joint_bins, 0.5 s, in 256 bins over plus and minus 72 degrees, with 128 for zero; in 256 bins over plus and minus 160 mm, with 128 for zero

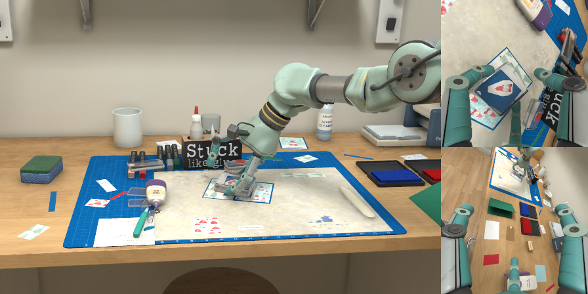R joints 37 46 -60 129 -138 49 -105, 408 -18 231, 30 81 -51, 95 -32 5, 142, tips 0 -82 147, 71 41 147, -71 41 147. L joints 45 24 17 31 143 65 28, 585 626 36, 22 50 -84, 34 77 55, 78, tips 0 46 146, 44 -21 146, -42 -20 146. Torso joints 437. Camera -441 781 446, 94 -12 -32, -12 -99 2

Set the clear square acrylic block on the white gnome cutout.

128 128 128 128 128 128 128 255 128 128 128 128 128 128 128 128 128 128 128 128 128 128 128 128 206 128 142 128 146 117 129 108 116 129 128
